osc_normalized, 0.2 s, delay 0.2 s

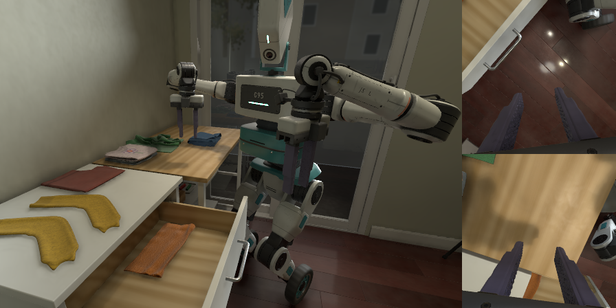R 328 -227 902, 0 0 -100, -71 71 0, 50. L 395 341 911, 0 0 -100, -100 9 0, 50. Base. Camera 853 588 1163, -65 -68 -34, -73 68 3

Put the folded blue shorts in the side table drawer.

[-0.003, -0.003, -0.001, 0.000, 0.000, 0.000, 0.22, 0.004, -0.005, -0.001, 0.000, 0.000, 0.000, 0.22, -0.152, 0.005, -0.166]
